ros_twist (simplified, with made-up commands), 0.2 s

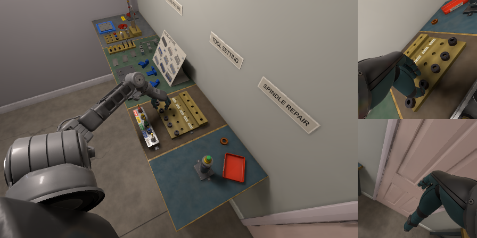R 344 -400 484, 0 0 -100, 100 0 0, 96, tips 15 -12 123, 21 106 124, 4 106 125, -13 107 122. L 360 618 56, 0 0 -100, -92 39 0, 34, tips 15 -22 124, 23 -71 125, 6 -71 125, -10 -40 65. Base. Head 63 56. Camera 192 64 782, 25 50 -83, 89 -45 0

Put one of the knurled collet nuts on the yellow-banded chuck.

right_twist: {linear: {x: 0.000, y: 0.000, z: 0.000}, angular: {x: 0.00, y: 0.00, z: 0.00}}
right_gripper: {position: 0.096}
right_thumb: {thumb_x: 0.000, thumb_y: 0.000, thumb_z: 0.000}
right_index: {index_x: 0.000, index_y: 0.000, index_z: 0.000}
right_middle: {middle_x: 0.000, middle_y: 0.000, middle_z: 0.000}
right_ring: {ring_x: 0.000, ring_y: 0.000, ring_z: 0.000}
left_twist: {linear: {x: -0.005, y: -0.002, z: -0.035}, angular: {x: 0.00, y: 0.00, z: 0.00}}
left_gripper: {position: 0.036}
left_thumb: {thumb_x: -0.002, thumb_y: 0.006, thumb_z: 0.000}
left_index: {index_x: 0.000, index_y: -0.005, index_z: 0.001}
left_middle: {middle_x: 0.000, middle_y: 0.000, middle_z: 0.000}
left_ring: {ring_x: 0.000, ring_y: -0.002, ring_z: 0.005}
cmd_vel: {linear: {x: 0.000, y: 0.000}, angular: {z: 0.00}}
head: {pan: 0.00, tilt: 0.00}
